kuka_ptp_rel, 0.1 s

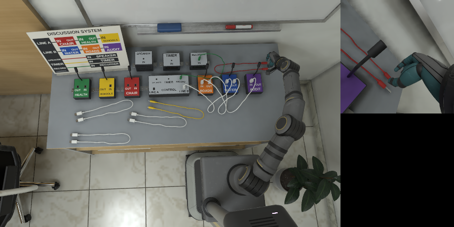R joints 35 57 22 58 0 30 -32, 662 -202 79, 5 -3 -100, 100 4 5, 13, tips 13 22 105, 13 58 106, 5 37 62. Torso joints 473. Base. Camera 113 365 1280, 23 -2 -97, -4 -100 2

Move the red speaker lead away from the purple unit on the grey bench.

PTP_REL {A1 0.12, A2 0.23, A3 -0.15, A4 0.48, A5 0.01, A6 -0.67, A7 -0.11}
GRIP(13.0)
